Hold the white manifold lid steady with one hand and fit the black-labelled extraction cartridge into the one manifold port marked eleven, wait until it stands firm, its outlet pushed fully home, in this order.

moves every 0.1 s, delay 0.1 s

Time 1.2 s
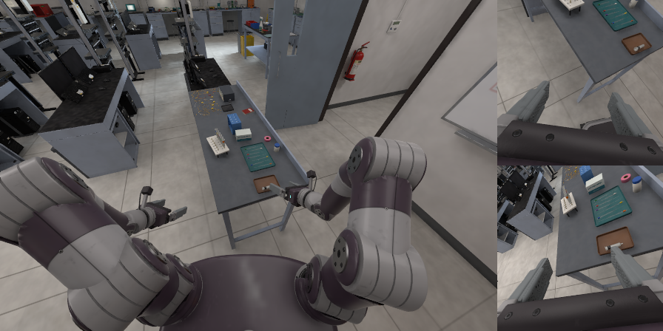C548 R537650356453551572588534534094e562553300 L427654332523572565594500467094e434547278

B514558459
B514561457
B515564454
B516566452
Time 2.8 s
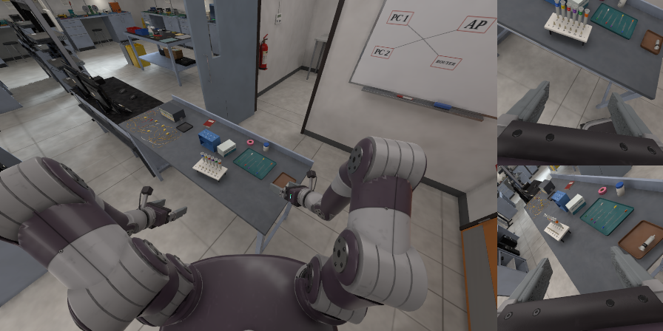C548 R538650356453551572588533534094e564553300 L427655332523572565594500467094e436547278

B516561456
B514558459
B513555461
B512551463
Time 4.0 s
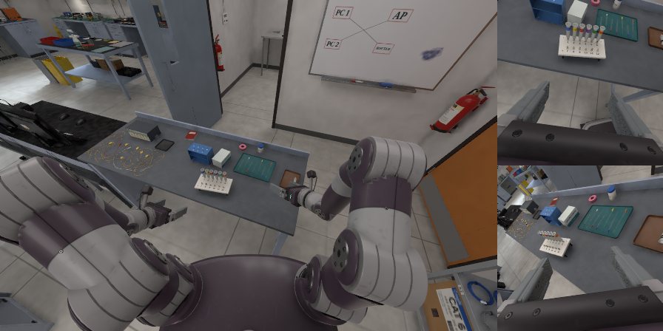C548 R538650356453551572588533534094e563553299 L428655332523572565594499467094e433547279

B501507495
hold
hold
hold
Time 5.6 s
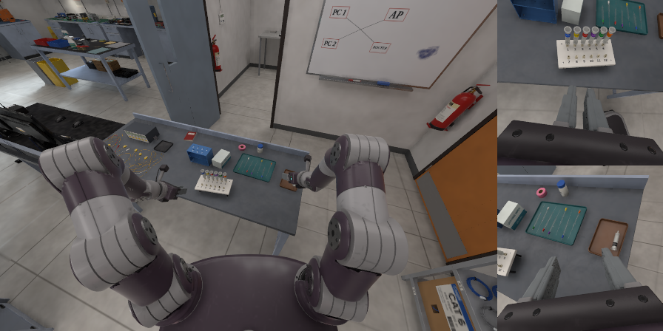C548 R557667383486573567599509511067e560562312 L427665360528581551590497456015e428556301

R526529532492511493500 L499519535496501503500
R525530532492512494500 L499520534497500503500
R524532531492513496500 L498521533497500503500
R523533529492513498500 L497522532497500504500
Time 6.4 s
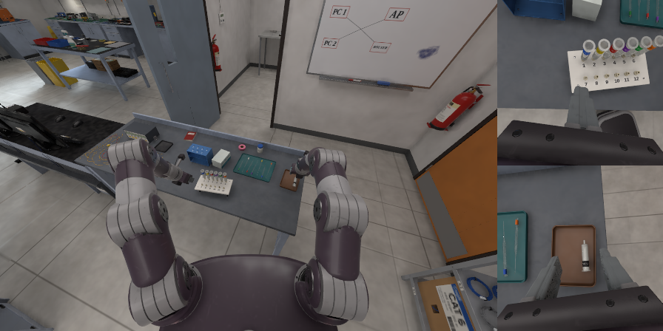C548 R576695408512588545597499476062e561592333 L425685387521589540589499455000e428576324

R505515504497506502500 L500515508498499502500
R502511501499503501500 L500510503
R501506500 L500504501
hold
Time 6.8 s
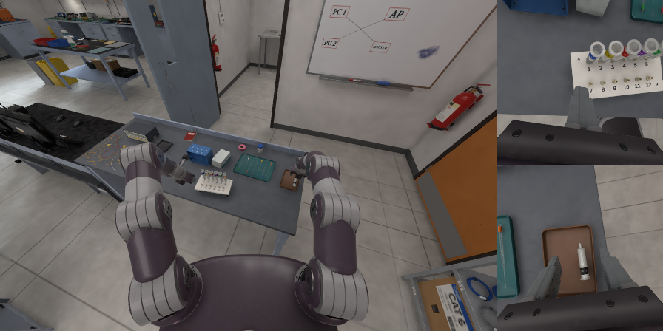C548 R578702410513591540595500469062e562602336 L425692391519591537590500456000e429583329

L500499499
hold
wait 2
R500499498
R500498498 L500498498
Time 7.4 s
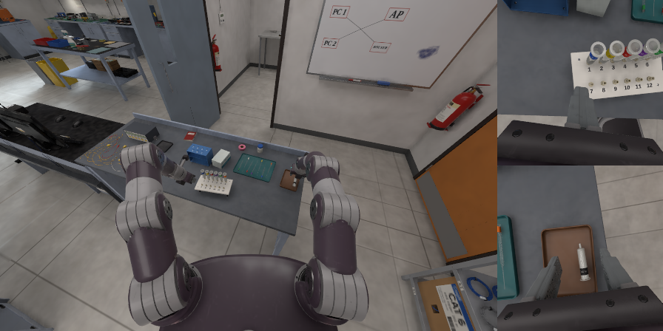C548 R578702410513591540595500469062e562603336 L425692391518591538590500456000e429584329

hold
hold
L501499498
hold
R500501498500500500461 L502501500
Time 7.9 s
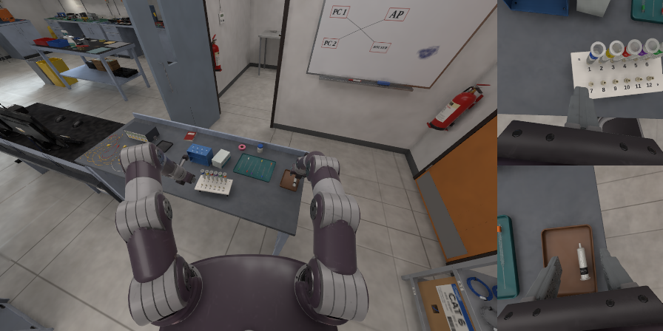C548 R578702410513591540595500469062e562602336 L425691391518591538590500456000e429583329

R499505497 L503505504
R498510497 L505510508
R498515497 L506514511
R499516498 L506517511
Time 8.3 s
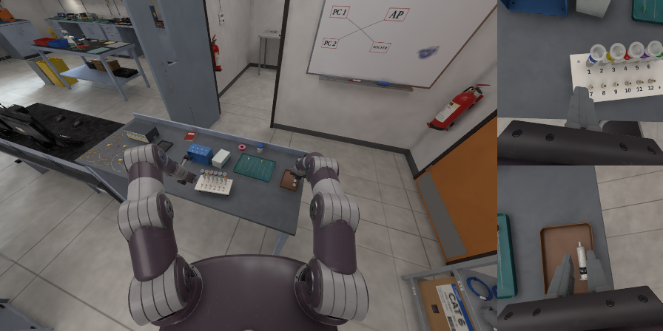C548 R578704410513591540595500469023e562604337 L426694393518591538590500456000e430586331

R500516498 L505518509
R500514498 L504516506
R500511498 L503514503
R500508499 L502511501
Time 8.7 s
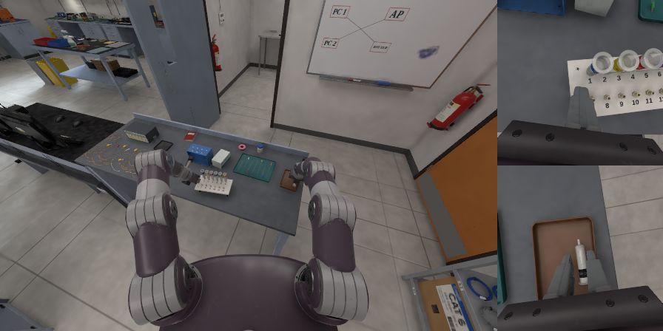C548 R577712409513591540595500468023e562610337 L428702397518591537590500456000e431595334

R500506499 L501508500
R500504498 L501505500
R500502499 L501505499
hold
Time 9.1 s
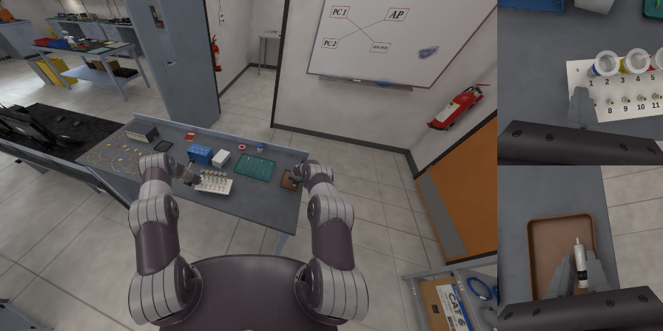C548 R577715409513591540595500469023e562614337 L429705399518591538590500456000e431598335

hold
hold
R500499499500500500477
hold
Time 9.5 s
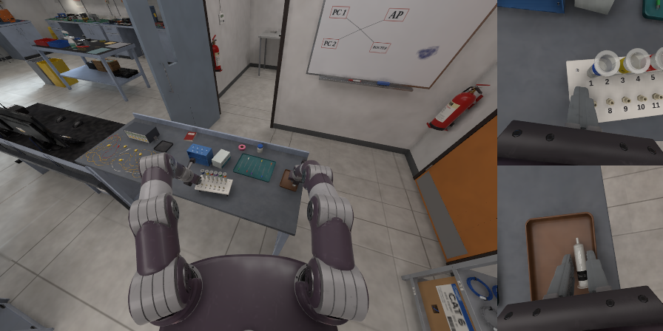C548 R577715410513591540595500469023e562614338 L429705399518591538590500456000e431598335

hold
hold
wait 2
R498490500500502501500
R496480499501504502500
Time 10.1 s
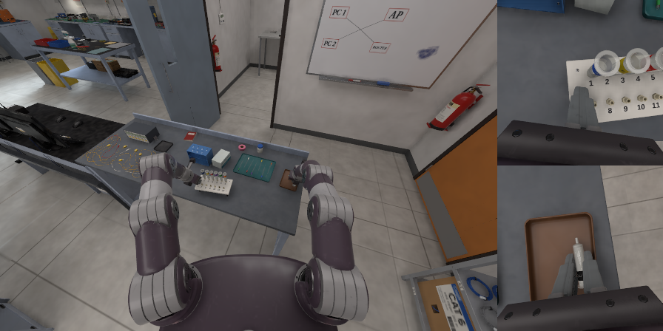C548 R577715409513591540595500468015e562614338 L429705399518591538590500456000e431598335

R492475499502507504500
R489477498503510507500
R487479498504513509500
R484480497505514509500
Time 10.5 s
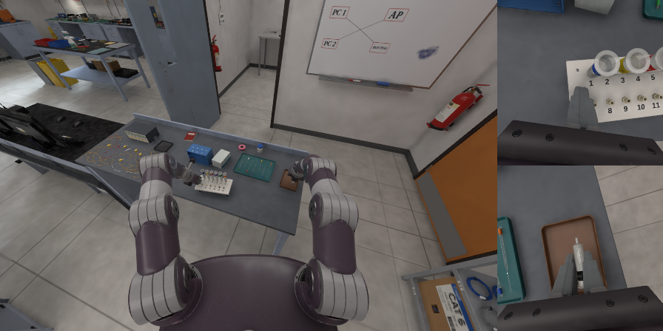C548 R574705409511590542590509457015e560605337 L429705399518591538590500456000e431599336

R481481496505514510500
R478482495505514511500
R475483495504514512500
R472484495504513512500
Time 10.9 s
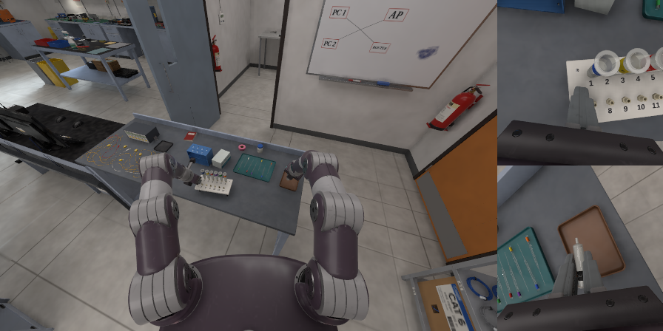C548 R565697407507588548576526441015e557596335 L429705399518591538590500456000e431599336

R469485495504513512500
R466485494504513513500
R463486493504512514500
R461487492503511514500
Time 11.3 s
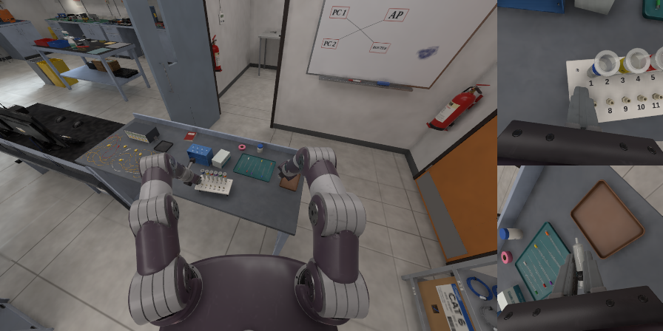C548 R552691405501585553557543430015e552588332 L429705399518591538590500456000e431599336

R459488493503510515500
R457489492503510516500
R456491491502510516500
R456492491502509516500
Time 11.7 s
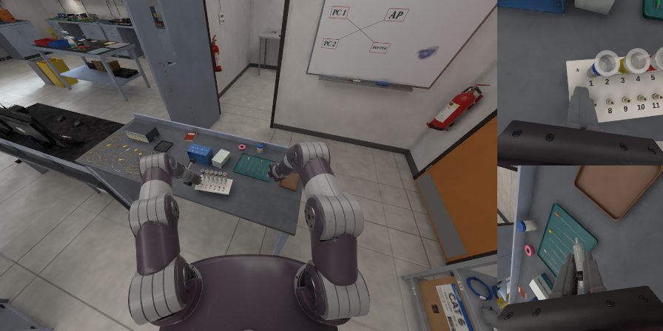C548 R535686402491582557534556424015e544582330 L429705399518591538590500456000e431599336

R456493491501509516500
R457493491501509516500
R457494492500508517500
R457496492500508517500
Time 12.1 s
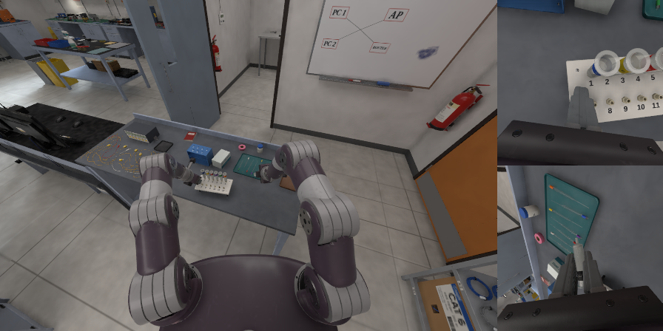C548 R516683398481577561508563423015e536579328 L429705399518591538590500456000e431599336

R458498491499508517500
R459499491499507517500
R460499492499507517500
R462499493499507517500
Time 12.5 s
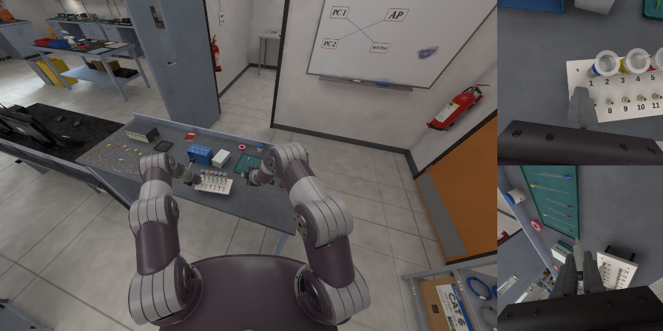C548 R498682394470572563483561422015e528580327 L429705399518591538590500456000e431599336

R465500493498507517500
R467502493497507517500
R468502493497507517500
R470502494497506517500
